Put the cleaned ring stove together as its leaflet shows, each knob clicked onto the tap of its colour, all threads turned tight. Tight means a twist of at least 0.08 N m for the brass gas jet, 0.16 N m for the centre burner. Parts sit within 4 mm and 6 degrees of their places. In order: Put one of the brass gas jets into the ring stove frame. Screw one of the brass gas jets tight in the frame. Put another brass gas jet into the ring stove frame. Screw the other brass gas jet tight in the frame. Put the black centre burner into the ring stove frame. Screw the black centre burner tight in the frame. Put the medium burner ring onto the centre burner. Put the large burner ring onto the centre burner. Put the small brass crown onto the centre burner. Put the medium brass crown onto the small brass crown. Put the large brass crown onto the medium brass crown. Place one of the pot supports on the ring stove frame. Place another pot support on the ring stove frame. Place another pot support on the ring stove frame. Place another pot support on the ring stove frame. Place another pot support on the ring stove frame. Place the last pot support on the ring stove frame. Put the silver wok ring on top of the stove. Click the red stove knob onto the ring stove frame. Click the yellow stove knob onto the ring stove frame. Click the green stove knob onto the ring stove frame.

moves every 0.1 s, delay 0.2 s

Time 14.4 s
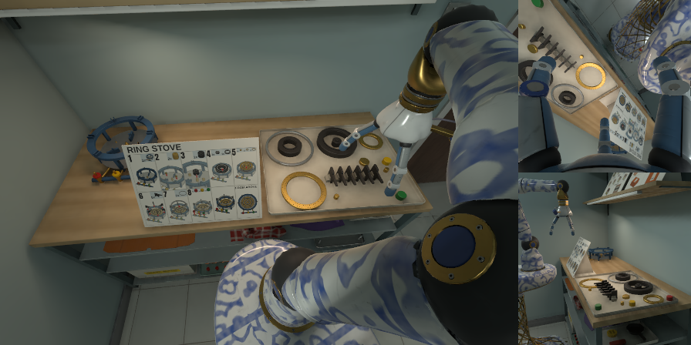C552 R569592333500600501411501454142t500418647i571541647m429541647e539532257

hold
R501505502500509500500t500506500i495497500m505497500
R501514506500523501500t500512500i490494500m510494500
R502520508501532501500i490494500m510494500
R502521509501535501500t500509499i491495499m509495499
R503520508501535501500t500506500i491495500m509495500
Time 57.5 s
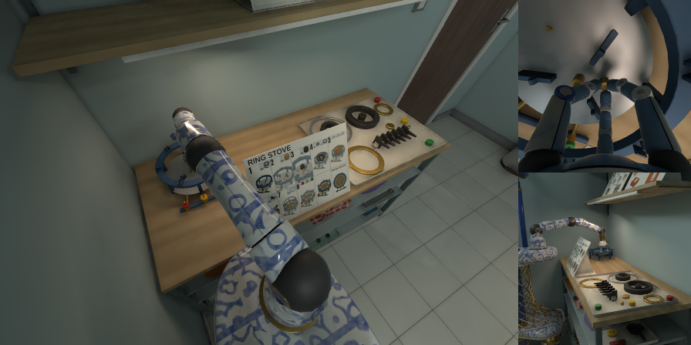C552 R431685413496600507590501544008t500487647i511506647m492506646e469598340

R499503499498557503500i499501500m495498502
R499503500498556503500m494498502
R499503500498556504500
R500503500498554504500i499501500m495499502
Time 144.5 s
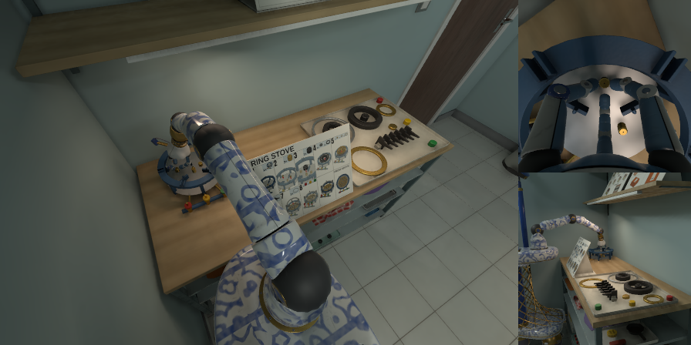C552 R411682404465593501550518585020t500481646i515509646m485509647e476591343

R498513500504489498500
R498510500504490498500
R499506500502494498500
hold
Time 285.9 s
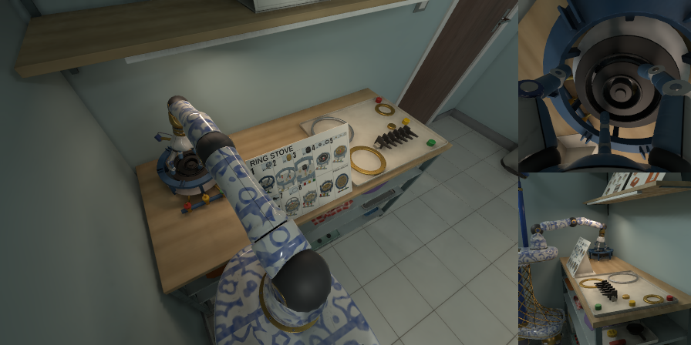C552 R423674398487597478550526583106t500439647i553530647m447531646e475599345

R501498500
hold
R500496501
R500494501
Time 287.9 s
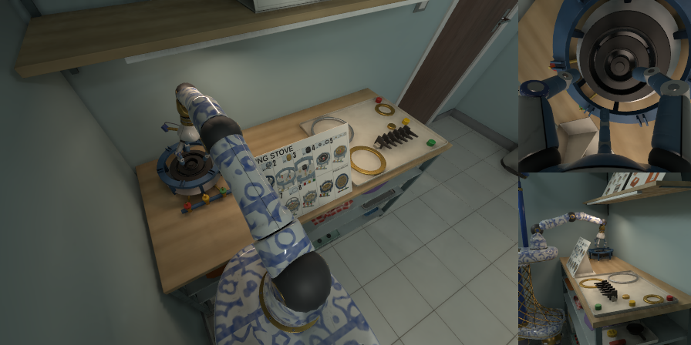C552 R438663401486597478550526583081t500453647i543525647m458524646e483583344

R556498509t500507500i490494500m510494500
R557498510t500512500i495497500m504498500
R557499509t500512500i496497500m504498500
R555500509t500505500i496498500m503498500
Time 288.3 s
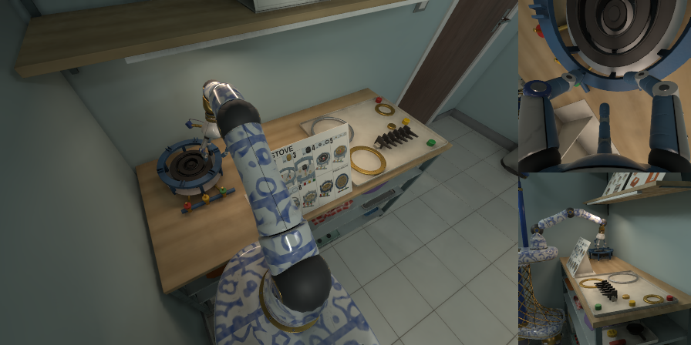C552 R461662405486597478550526583060t500459647i532519647m469518646e493575345

R552505508t500502499i496498499m504498499
R546510508t500509497i487492496m513492496
R531518505t500503499i497498499m503499499
R517524503t500508499i492495498m508495498
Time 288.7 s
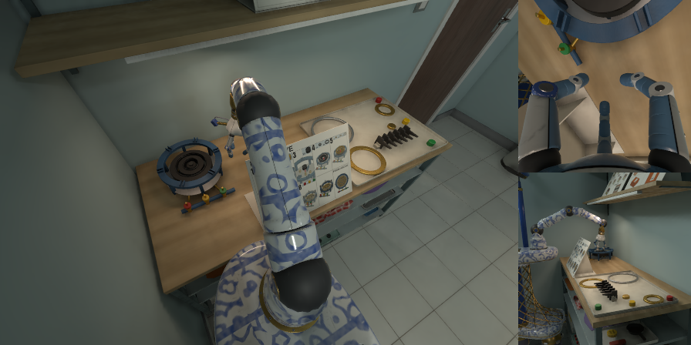C552 R482664408487597478550526583047t500467646i527516646m473515645e503573348

R506522501t500496502i506503502m494503502
R502517500
R501509500
R500503500i503502501m497502501
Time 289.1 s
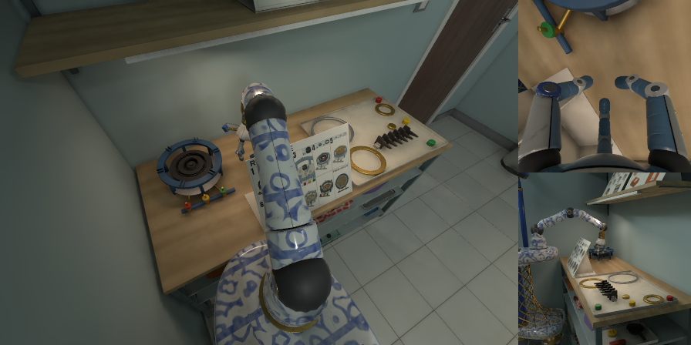C552 R487673409487597478550526583044t500469646i526515646m474514646e505577350

hold
hold
B500499500
B500495500
B500490500
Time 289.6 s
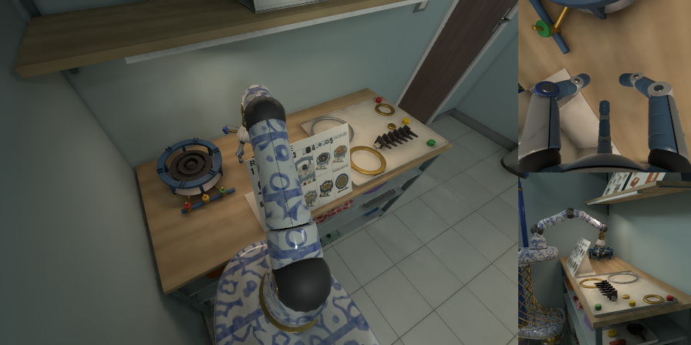C552 R487674409487597478550526583050t500467647i529516647m472516646e505578350

B500484500
B499479500
B499474500
B499469500
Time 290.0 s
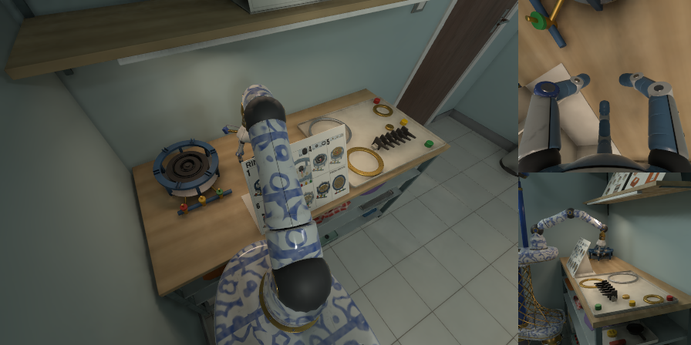C552 R487674409487597478550526583050t500467647i529516647m472516646e505578350

B499464500
B499459500
B499455500
B499450500
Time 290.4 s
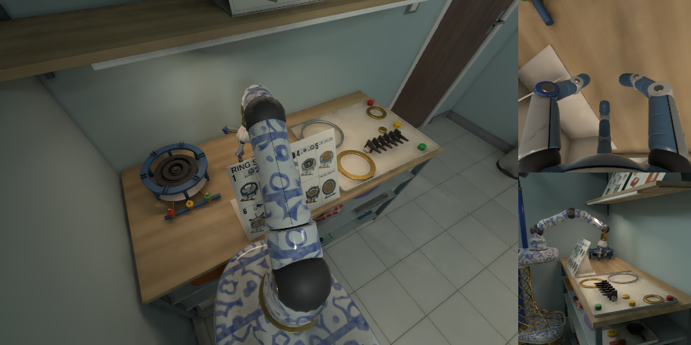C552 R487673409487597478550526583050t500467647i529516647m472516646e505578351

B498447499
B498444500
B498442500
B499440500
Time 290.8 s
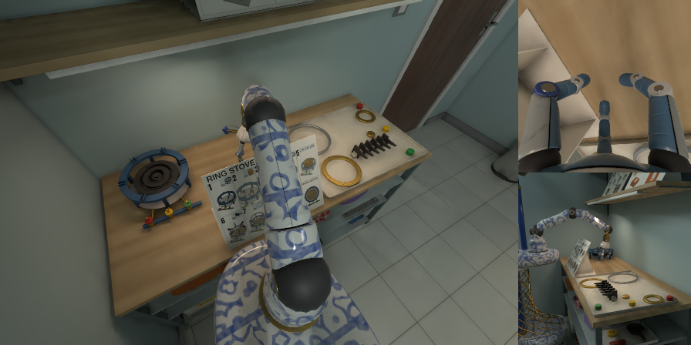C552 R487673409487597478550526583050t500467647i529516647m472516646e505578351

B499438499
B498436500
B498436500
B498435500
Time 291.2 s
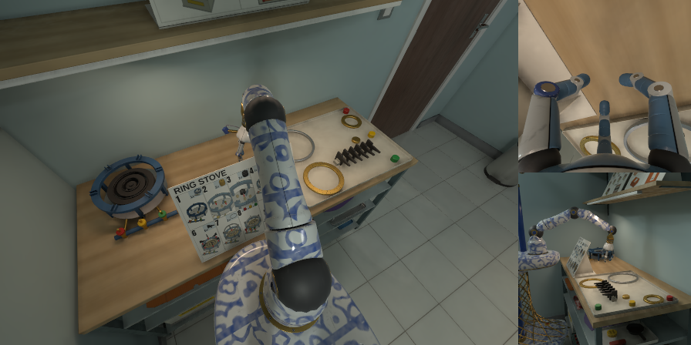C552 R487674409487597478550526583050t500467647i529516647m472516646e505578350

B499437499
B499437500
B498438500
B498440500
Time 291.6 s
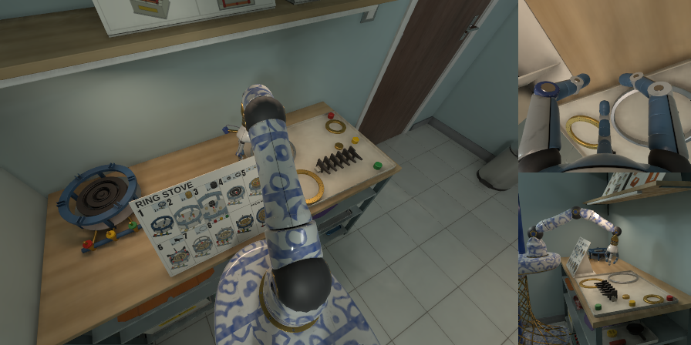C552 R487673409487597478550526583050t500467647i529516647m472516646e505578351

B498443500
R499500500 B499445500
B499448500
B499452500
